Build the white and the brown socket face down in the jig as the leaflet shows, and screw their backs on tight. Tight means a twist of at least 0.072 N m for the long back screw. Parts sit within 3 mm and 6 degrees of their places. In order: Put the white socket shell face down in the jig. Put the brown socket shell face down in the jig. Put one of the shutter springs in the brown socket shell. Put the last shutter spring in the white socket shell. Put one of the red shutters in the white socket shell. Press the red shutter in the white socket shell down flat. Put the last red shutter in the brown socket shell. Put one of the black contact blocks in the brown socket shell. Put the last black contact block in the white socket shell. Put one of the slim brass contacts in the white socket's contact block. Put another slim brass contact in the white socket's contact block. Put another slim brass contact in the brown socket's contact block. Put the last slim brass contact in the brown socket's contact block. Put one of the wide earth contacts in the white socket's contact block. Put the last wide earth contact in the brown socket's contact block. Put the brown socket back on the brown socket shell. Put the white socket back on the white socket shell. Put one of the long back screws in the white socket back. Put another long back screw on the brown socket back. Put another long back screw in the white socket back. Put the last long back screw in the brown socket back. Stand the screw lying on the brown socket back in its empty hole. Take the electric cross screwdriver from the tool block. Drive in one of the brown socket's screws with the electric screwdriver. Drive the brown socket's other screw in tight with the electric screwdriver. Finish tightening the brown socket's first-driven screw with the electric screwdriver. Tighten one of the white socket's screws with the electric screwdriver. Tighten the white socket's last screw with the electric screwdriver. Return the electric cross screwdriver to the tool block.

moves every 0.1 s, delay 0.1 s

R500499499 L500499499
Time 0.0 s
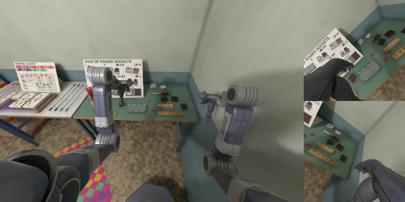C544 R567603341500600500516500599096t515488623i521606624m504606625r487607622l472604602e563620281 L455603367500600500483500401096t515512623i521394624m504394625r487393622l472396602e445617303

L504495492
L511489482e496498502
L515486478501500500500e469494503
L513491478e450491502
L511498478e455490500
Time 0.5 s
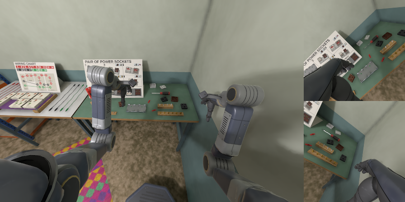C544 R567604341500600500516500599096t515488623i521606624m504606625r487607622l472604602e562620281 L460599360499600501484501401096t515512623i521394624m504394625r487393622l472396602e439616304

L512500479e465489501
R500500499 L513500479e471488501
L518509472e481497494
L522521464e492509486
L523531463e501521477
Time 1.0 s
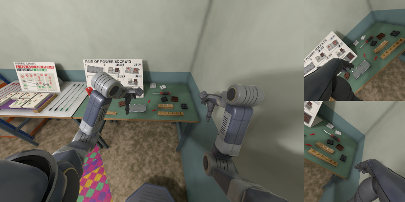C544 R567604341500600500516500599096t515488623i521606624m504606625r487607622l472604602e563620280 L468602347500600501484501401096t515512623i521394624m504394625r487393622l472396602e422611303

L521537467
L518542471499500500500
L516545474
L514546476e511530442
L513545478e516526434
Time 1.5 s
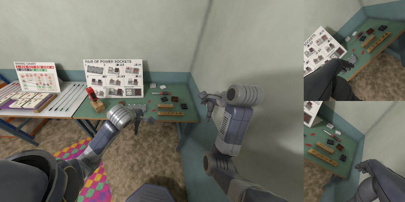C544 R567604341500600500516500599096t515488623i521606624m504606625r487607622l472604602e563620281 L478624331500600500484500401096t515512623i521394624m504394625r487393622l472396602e425626283

L510533483e520518443
L506521489e521511458
L504515493e516506470
L504513494e499501486
L502509495
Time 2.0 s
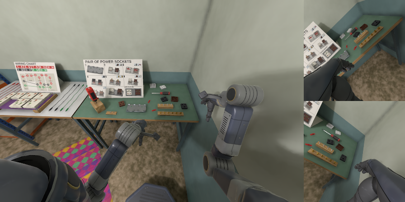C544 R567604341500600500516500599096t515488623i521606624m504606625r487607622l472604602e562620281 L483638325500600500484500401096t515512623i521394624m504394625r487393622l472396602e435635256

hold
hold
hold
hold
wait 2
L499500498
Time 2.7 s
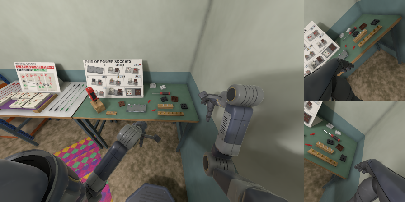C544 R567604341500600500516500599096t515488623i521606624m504606625r487607622l472604602e562620281 L483640324500600500484500401096t515512623i521394624m504394625r487393622l472396602e432635256

hold
hold
hold
B501501500
B506503500
B513506500
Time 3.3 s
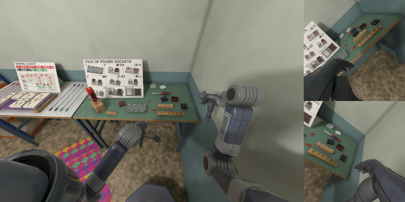C544 R567604341500600500516500599096t515488623i521606624m504606625r487607622l472604602e562620281 L483640324500600500484500401096t515512623i521394624m504394625r487393622l472396602e431635256

B521509500
B529513500
B536516500
B542519500
B547521500
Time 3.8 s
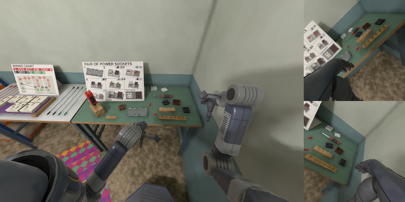C544 R567604342500600500516500599096t515488623i521606624m504606625r487607622l472604602e562620282 L483640324500600500484500401096t515512623i521394624m504394625r487393622l472396602e431635257

B551523500
B554525500
B557526500
B558526499
B558526499
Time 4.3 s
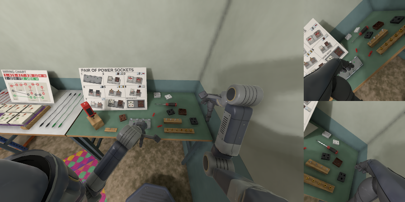C544 R567604341500600500516500599096t515488623i521606624m504606625r487607622l472604602e562620281 L483640324500600500484500401096t515512623i521394624m504394625r487393622l472396602e431635256

B557525500
B555524500
B551523500
B547522500
B542519500
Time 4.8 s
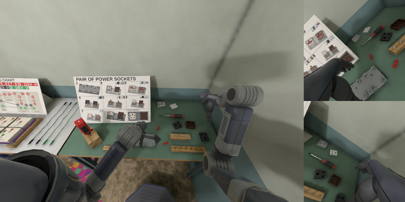C544 R567604341500600500516500599096t515488623i521606624m504606625r487607622l472604602e563620280 L483640323500600500484500401096t515512623i521394624m504394625r487393622l472396602e431635255

B536516500
B529513500
L501499497 B522510500
B514507500
B506503500
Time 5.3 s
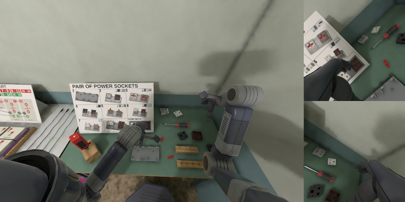C544 R567604340500600500516500599096t515488623i521606624m504606625r487607622l472604602e563620280 L483640323500600500484500401096t515512623i521394624m504394625r487393622l472396602e431635255

hold
hold
hold
hold
hold
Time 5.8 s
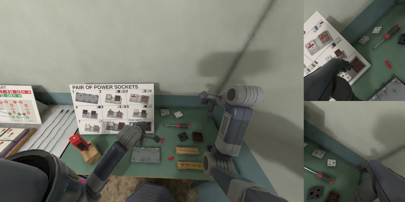C544 R567603341500600500516500599096t515488623i521606624m504606625r487607622l472604602e562620281 L483640324500600500484500401096t515512623i521394624m504394625r487393622l472396602e431635256

hold
hold
hold
hold
Li501500500r500505501
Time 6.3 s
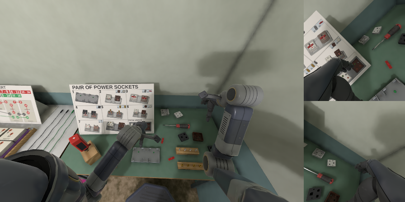C544 R567604341500600500516500599096t515488623i521606624m504606625r487607622l472604602e562620281 L483640324500600500484500401096t515512623i521394624m504394625r487393622l472396602e432635256

Lm501500500r500528499l501515506
Li502500500m502500500r501560477l505546502
Lr502557452l507562477
Lr505531449l506545454
Lr502506470l504516459
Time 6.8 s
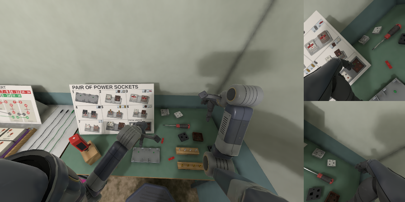C544 R567604341500600500516500599096t515488623i521606624m504606625r487607622l472604602e563620281 L483640324500600500484500401096t515512623i523395624m506394625r489454597l475445602e432635256

Lr500500490l501501482
Ll500498495
Lr500500499l500499497e497499503
Lr500500499l501500498e487497511
Ll501500499e479493519
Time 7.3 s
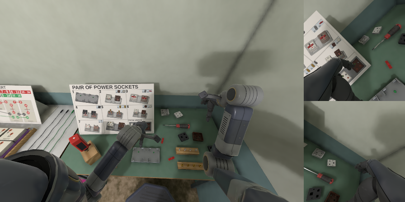C544 R567604341500600500516500599096t515488623i521606624m504606625r487607622l472604602e562620281 L483640324500600500484500401096t515512623i523394624m506394625r490460567l478461561e431635256

Le476491522
Le476489523
Le477487524
Le484490518
hold
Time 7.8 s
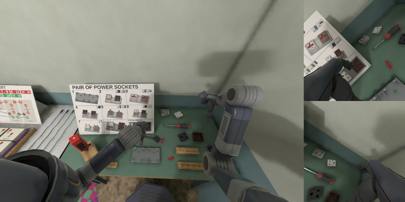C544 R567604341500600500516500599096t515488623i521606624m504606625r487607622l472604602e563620281 L483640324500600500484500401096t515512623i523394624m506394625r490460566l479461560e419630268

hold
L509493508500499500500t500496501i500507501m500504500e513501515
L518486519500498500500t500488501i500513501m500512500e521496537
L526480527500497500500t500492501i501507500m500512500e521484558
L530475532500496500500t500494500i501504500m500505500e523475564
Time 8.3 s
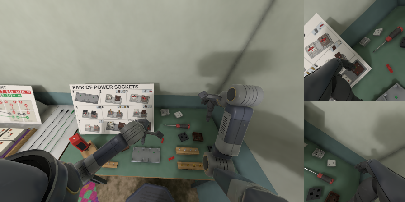C544 R567603341500600500516500599096t515488623i521606624m504606625r487607622l472604602e563620281 L487637328500600500485500401091t515507624i523403626m506399625r490460566l479461560e422628277

L533472533501496500500i500501500e528472558
L533472533501497499500t500490501i500506501m500504500r500500498l500500499e530471548
L533474533501497499500t500498500i500502500m500503500r500499500e531471540
L532477535501496499500t500492500i500504500m500504500r500500499e531471533
L530484539501496499500t500502500i500499500m501500500r500500501
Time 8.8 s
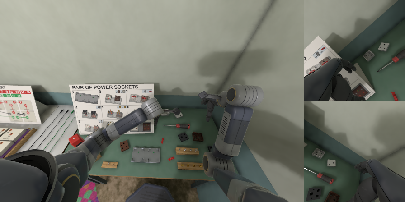C544 R567604341500600500516500599096t515488623i521606624m504606625r487607622l472604602e562620281 L504623346499600500492500400073t515496625i524409626m506408625r490460565l479461559e436613307

L528492543500496500500t500503500i500498500l500500501
L523503545500497500500m500499500
L518513545
L513524544502499499500e512490505
L509531542
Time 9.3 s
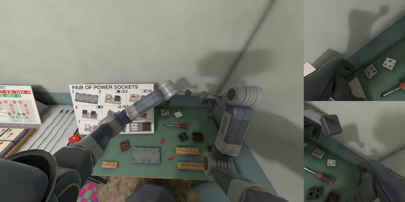C544 R567604341500600500516500599096t515488623i521606624m504606625r487607622l472604602e562620280 L518621370500600498498498400076t515499625i524408626m506408625r490460566l479461560e451601316

L505536537
L503539532501499500500
L502539524
L501537516
L500538509
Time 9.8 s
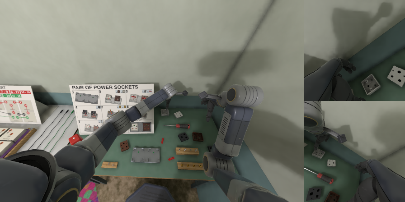C544 R567604341500600500516500599096t515488623i521606624m504606625r487607622l472604602e562620280 L523640389500600498500498400076t515499625i524408626m506408625r490460566l479461560e458598317

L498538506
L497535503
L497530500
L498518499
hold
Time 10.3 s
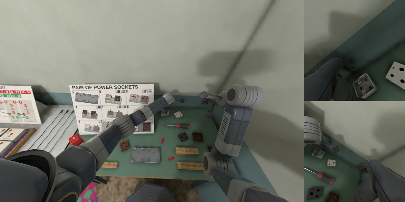C544 R567604341500600500516500599096t515488623i521606624m504606625r487607622l472604602e562620280 L523659392500600499500499400076t515499625i524408626m506408625r490460566l479461560e463601314

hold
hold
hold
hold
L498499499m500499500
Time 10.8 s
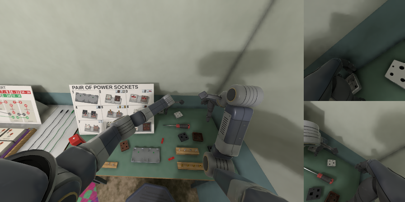C544 R567604341500600500516500599096t515488623i521606624m504606625r487607622l472604602e562620280 L523660392500600500500500400076t515499625i524408626m506408625r490460566l479461560e463602314

hold
hold
hold
L492500498500498500500t500493500i500508500m500508500
L486501497500495500500t500489500i500511500m500512500
L483502496500494500500t500490500i500511500m500512500e488504500
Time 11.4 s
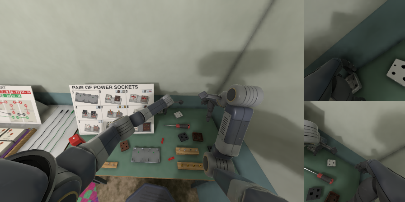C544 R567604341500600500516500599096t515488623i521606624m504606625r487607622l472604602e562620280 L521661392500600500502500400068t515495625i524412626m506412626r490460566l479461560e462602313

L483503496501495500500t500490500i500511500m500512500
L486507497500497500500t500491500i500506500m500505500
L492510498t500492500i500506500m500505500
L497511499t500499499m500503499r500500499l500500499
L500511498t501489498i499509499m500509498r500500498l500500498
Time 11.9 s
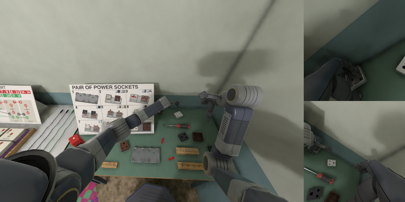C544 R567604341500600500516500599096t515488623i521606624m504606625r487607622l472604602e562620280 L515664391500600500508500400040t515481625i524426626m506426626r490460566l479461560e457605312

L501508497t500496499i500503499m500502499r499500500l500500499
L502504495t500487498i499506499m500505499r500500498l500500499
L504501490t499504501i500496500m500496501r500500501l500500501
L508499485m500497501
L510499481i501496501
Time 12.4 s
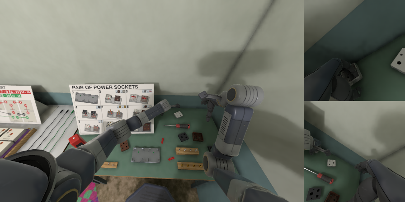C544 R567604341500600500516500599096t515488623i521606624m504606625r487607622l472604602e562620280 L516668388500600500508500400029t515474624i523430625m506430625r490460565l478461559e457607311

L512499478
L511499479
L510500482
L508500486
L505499490
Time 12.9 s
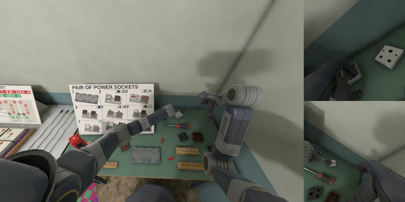C544 R567604341500600500516500599096t515488623i521606624m504606625r487607622l472604602e562620281 L522668378500600500508500400036t515479624i524428626m506428625r490460566l478461559e458610308

L501494495
L498490500
L496486504
L496484506t500503500i500496500m500496500
L494487512t500512500i500488500m500488500
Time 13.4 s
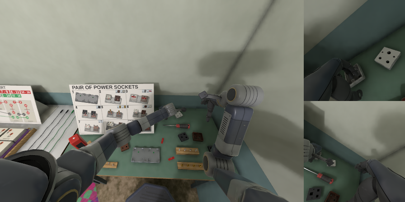C544 R567604341500600500516500599096t515488623i521606624m504606625r487607622l472604602e562620280 L523663378500600500508500400036t515479624i524428626m506428625r490460566l478461559e457610308

L493492519t500519500i500481500m500481500e502488510
L492497519
L494498516
L496499508
Lm500499500
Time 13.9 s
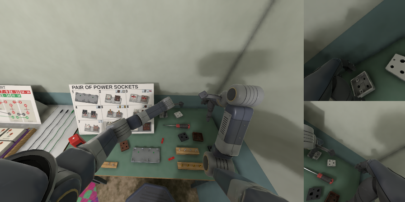C544 R567603341500600500516500599096t515488623i521606624m504606625r487607622l472604602e562620280 L520660387500600500508500400075t515498624i524408626m506408625r490460566l478461559e458606312

hold
hold
L499508500
L499516500501499500500
L499518499
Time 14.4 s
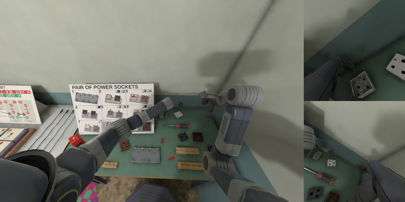C544 R567603341500600500516500599096t515488623i521606624m504606625r487607622l472604602e562620281 L519663387500600500509500400076t515499624i524408626m506408625r490460566l478461559e458606312

L500516499
L500509499
hold
hold
Lt500496500i500503500m500504500
L499500499t500488500i500511500m500512500
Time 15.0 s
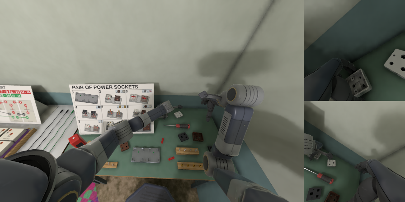C544 R567603341500600500516500599096t515488623i521606624m504606625r487607622l472604602e562620281 L519668387500600501509501400075t515499624i524408626m506408625r490460566l478461559e460607311

Lt500488500m500512500
Lt500489500i500510500m500511500
Lt500499500i499500500m500501500
Lt501493499i499501499m500502499r500500498l501500499
Lt501487499i499503500m500505499r500500497l501500497
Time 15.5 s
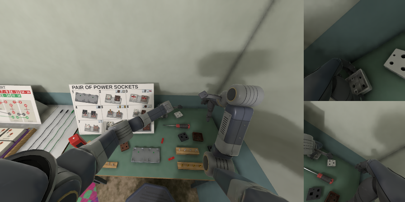C544 R567603341500600500516500599096t515488623i521606624m504606625r487607622l472604602e562620281 L519669387500600501509501400056t515489625i524418626m506419625r490460566l478461559e460607311

Lt501487499i500505500m500506499r500500497
Lt500486498i500508499m500510498r500500497l501500497
Lr500500497
Lr500500497l500500498
Lt500485499m500508499r500500497l500500498
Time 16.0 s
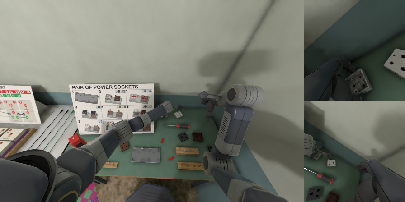C544 R567603341500600500516500599096t515488623i521606624m504606625r487607622l472604602e562620281 L519669387500600501509501400053t515488624i524419625m506419625r490460561l479461555e460607311

hold
Lr500499497l500499498
Le499492506
Le496487510
Lt501484498r499499499l500499499e496486511
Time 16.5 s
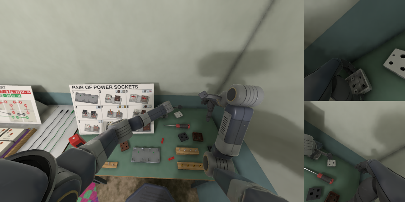C544 R567604341500600500516500599096t515488623i521606624m504606625r487607622l472604602e562620281 L520669387500600501509501400053t514488625i524420625m507419625r490459557l479460552e460606312

L499499499e497486510
Le499485510
Lt501485498r500498499l500499499e500484509
Le501484509
Le502484509
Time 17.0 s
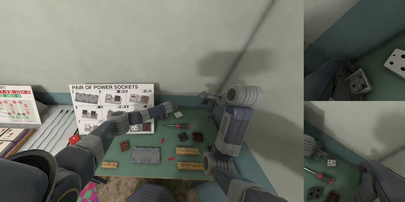C544 R567604341500600500516500599096t515488623i521606624m504606625r487607622l472604602e562620280 L519669387500600501509501400053t515488624i524419625m507419625r490458556l478458551e457598317

Le502486507
hold
hold
L500485499
L499471499
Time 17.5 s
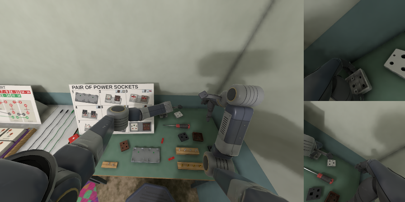C544 R567603341500600500516500599096t515488623i521606624m504606625r487607622l472604602e562620280 L519668387500600500509500400053t515488624i524419625m507419625r490457556l478458551e457592320

L499457499e489482509
L499450498e490477510
L499446499e491476509
L500446499e493477507
L500445499e497476507
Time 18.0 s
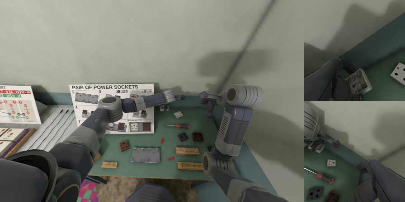C544 R567604341500600500516500599096t515488623i521606624m504606625r487607622l472604602e562620280 L519643387500600501509501400053t515488624i524419625m507419625r490457556l478458551e451583324

L499445499e498474506
L500446498e498475504
L499447496e498476503
L496449490500502500500e494477503
L493453482500505500500e486479502
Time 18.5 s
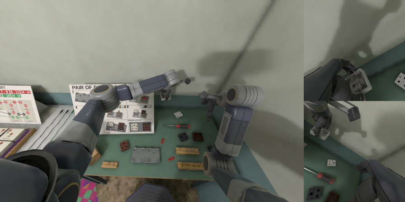C544 R567604341500600500516500599096t515488623i521606624m504606625r487607622l472604602e562620280 L519617386500600501509501400053t515487624i524419625m507419625r490457556l478458551e449569327

L489462471499511500500
L485470463499516500500
L483475457500518500500
L482478454500518500500e463496494
L482480452499518500500e466495493
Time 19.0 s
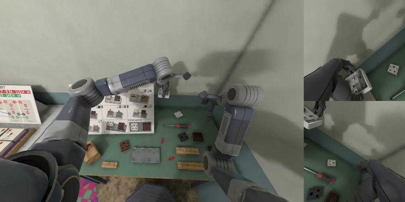C544 R567603341500600500516500599096t515488623i521606624m504606625r487607622l472604602e563620281 L512596368500600501484501401053t515487624i524419625m507419625r490457556l478458551e434562327

L483480452499519501500e469497492
L483481454499519500500t502485498i500506500m499509498e471499491
L482484455499519500500e472501490
L482487457499519500500e474505489
L483490460499519500500e477508489
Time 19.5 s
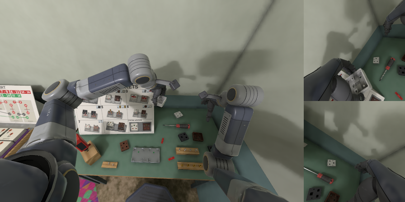C544 R567603341500600500516500599096t515488623i521606624m504606625r487607622l472604602e562620281 L503586343500600501451501413053t516487624i524419625m506419625r490457556l478458551e416561322

L483494464499518500500e478510488
L483497466499518500500e479512487
L483500469499519500500e477515485
L483505472499519500500t499485498
L483508475499519500500
